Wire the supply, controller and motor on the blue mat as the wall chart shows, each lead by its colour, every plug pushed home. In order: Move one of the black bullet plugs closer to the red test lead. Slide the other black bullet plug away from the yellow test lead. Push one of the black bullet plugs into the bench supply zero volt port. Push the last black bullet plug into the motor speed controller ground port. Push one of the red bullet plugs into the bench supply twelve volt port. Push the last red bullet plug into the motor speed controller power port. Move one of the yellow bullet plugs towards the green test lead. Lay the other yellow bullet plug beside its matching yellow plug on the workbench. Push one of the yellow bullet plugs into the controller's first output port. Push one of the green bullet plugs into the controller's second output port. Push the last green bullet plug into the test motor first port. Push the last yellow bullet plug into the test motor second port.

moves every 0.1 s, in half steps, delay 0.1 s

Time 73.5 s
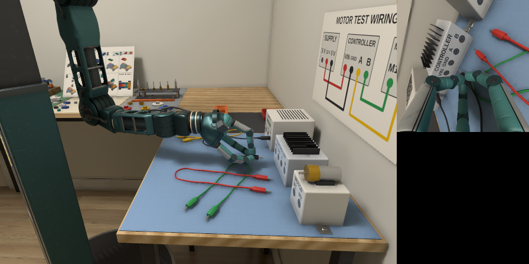C523 R533580396580559492441581506004t500496646i512507651m489507650e420559435

R521496494500476506500
R513498498
R504498501
R499498502500498500500
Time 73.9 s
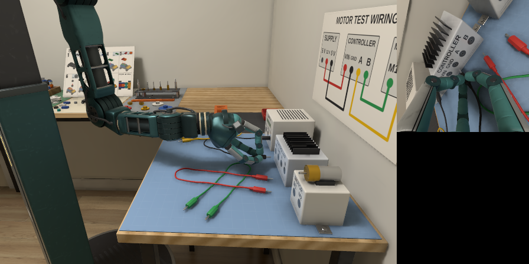C523 R536580395579561500439579500004t500496646i512507651m489507650e425558432

hold
R500500500
hold
hold
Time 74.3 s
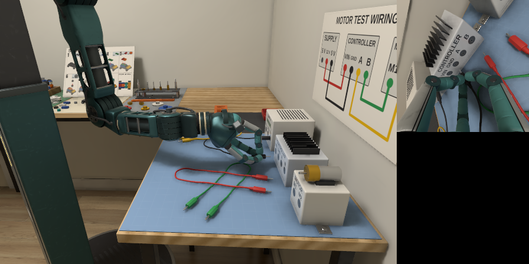C523 R536580395579561501439579499004t500496646i512507651m489507650e425558432

R500500500
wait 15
R510500501500502500500t500502499i485491491m515491491
R518498500500504500500t500503499i483490490m516491490
R520498499m517490490
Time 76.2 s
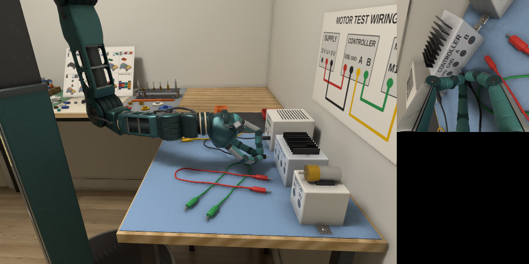C523 R536580395579561501439579500003t500496646i512507651m489506650e425558432

R515500497t500502499i483490489
R511500499m516491490
R511500499
R511500499
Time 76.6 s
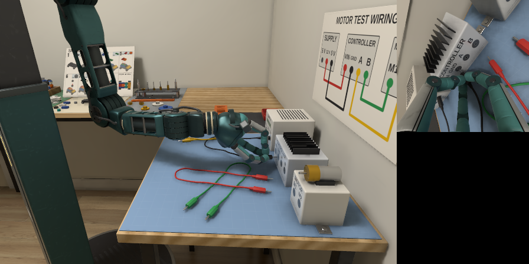C523 R540580395579561500439579501001t500497646i511506651m490506650e428558430

R510500501
R510500501
R508500499
R508500499
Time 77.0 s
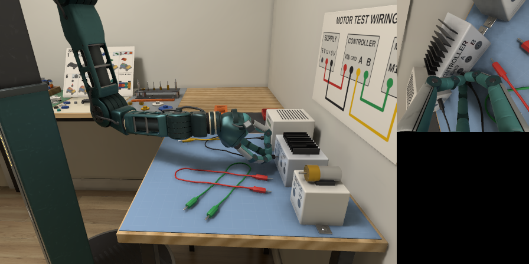C523 R542580395579561500439579501001t500497646i511506651m490506650e429557429

R507498498
R506498500
hold
R506500500
